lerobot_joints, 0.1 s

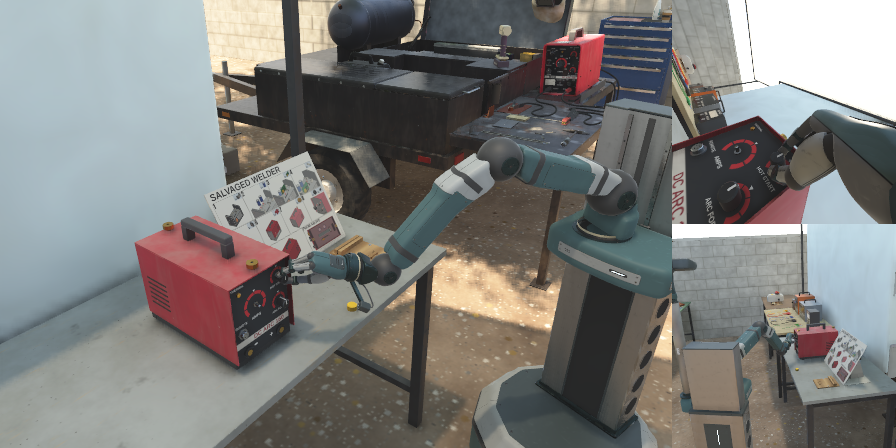R joints 21 63 76 -63 -27, 822 -293 189, 75 -57 -33, 51 19 84, 8, tips 15 30 124, 15 61 125, 6 45 63. Torso joints 568. Base. Camera 1276 574 816, -50 -73 -46, -82 58 -2
{"j1.pos": 20.9, "j2.pos": 63.1, "j3.pos": 75.7, "j4.pos": -62.9, "j5.pos": -26.6, "grip.pos": 8, "thumb_x.pos": 14.8, "thumb_y.pos": 30.4, "thumb_z.pos": 123.8, "index_x.pos": 15.5, "index_y.pos": 61.2, "index_z.pos": 124.8, "middle_x.pos": 6.4, "middle_y.pos": 44.8, "middle_z.pos": 62.5, "t1.pos": 567.8, "forward.pos": 0.0, "left.pos": 0.0, "turn_left.pos": 0.0}

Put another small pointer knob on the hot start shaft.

{"j1.pos": 21.1, "j2.pos": 63.5, "j3.pos": 74.7, "j4.pos": -62.3, "j5.pos": -26.7, "grip.pos": 0, "thumb_x.pos": 15.6, "thumb_y.pos": 45.4, "thumb_z.pos": 119.0, "index_x.pos": 17.5, "index_y.pos": 48.2, "index_z.pos": 120.3, "middle_x.pos": 6.3, "middle_y.pos": 44.9, "middle_z.pos": 62.4, "t1.pos": 567.9, "forward.pos": 0.1, "left.pos": 0.0, "turn_left.pos": 0.0}
